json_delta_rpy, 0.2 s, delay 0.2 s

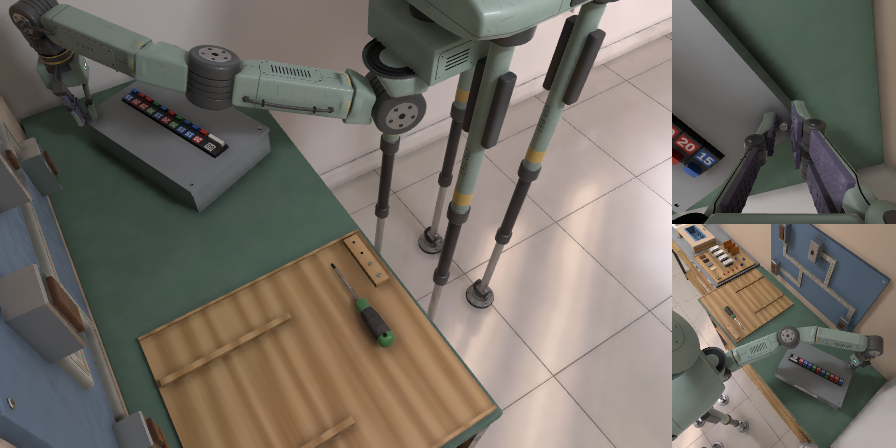R 765 -416 95, 0 0 -100, 93 -36 0, 15. Base. Camera 792 679 923, -32 -51 -80, -84 54 -1

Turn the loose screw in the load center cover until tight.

{"arm": {"position": {"x": -0.7, "y": 0.5, "z": 0.1}, "rotation": {"roll": 0.0, "pitch": -0.1, "yaw": 4.1}, "grip": 0.00}}
